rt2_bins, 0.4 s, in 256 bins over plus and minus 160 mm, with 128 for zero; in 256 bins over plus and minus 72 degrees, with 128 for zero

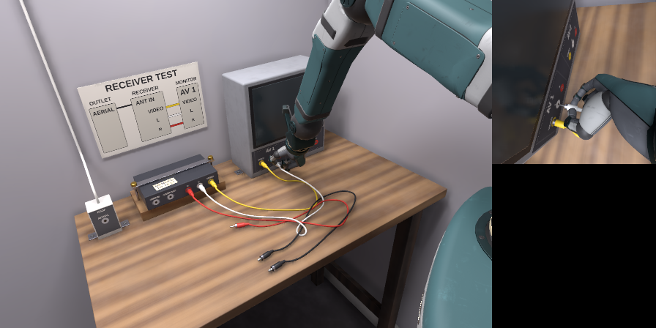R 624 -346 38, 79 16 -59, -34 -68 -64, 1, tips 18 35 106, 20 56 109, 6 45 62. Camera 151 368 568, 54 -66 -52, -80 -59 -8

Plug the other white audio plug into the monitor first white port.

0 133 125 129 128 128 128 255 129 129 128 128 127 127 128 128 129
